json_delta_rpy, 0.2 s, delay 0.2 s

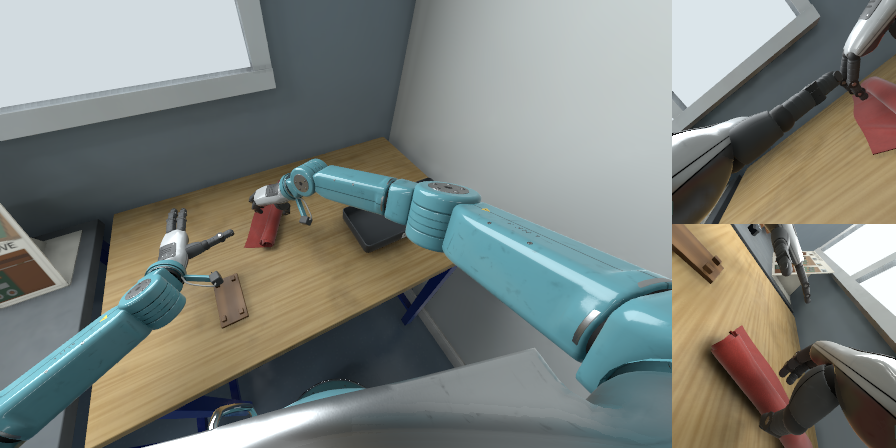R 611 72 894, 35 5 -93, 25 96 15, 56, tips 15 11 125, 21 83 126, 4 82 125. L 511 266 901, 48 2 -88, -85 -25 -47, 96, tips 120 -36 50, 26 -143 97, 4 -154 102. Base. Head -12 52. Camera 125 -15 1409, 61 -12 -78, -20 -98 0

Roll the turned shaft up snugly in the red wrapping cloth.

{"right": {"position": {"x": 2.8, "y": 0.8, "z": -6.8}, "grip": 0.45, "thumb": {"thumb_x": 0.1, "thumb_y": 2.3, "thumb_z": 0.0}, "index": {"index_x": 0.0, "index_y": -3.1, "index_z": 0.0}, "middle": {"middle_x": 0.0, "middle_y": -3.0, "middle_z": 0.0}}, "left": {"thumb": {"thumb_x": -0.3, "thumb_y": 3.0, "thumb_z": -1.3}}}
